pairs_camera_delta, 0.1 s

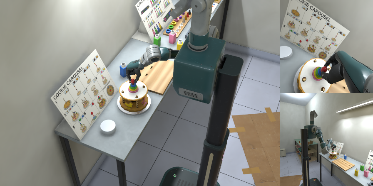R -38 -73 1949, -3 78 63, -90 -30 32, 8, tips 17 30 124, 17 61 126, 7 45 63, -10 43 56, -22 42 51. Base. Camera 1530, -2 -70 -72

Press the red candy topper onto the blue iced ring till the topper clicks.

position x=+0 y=+4 z=+4 grip=-8 thumb thumb_x=+1 thumb_y=+17 thumb_z=-5 index index_x=+2 index_y=-18 index_z=-6 ring ring_x=+0 ring_y=+0 ring_z=+0 little little_x=+0 little_y=+0 little_z=+0
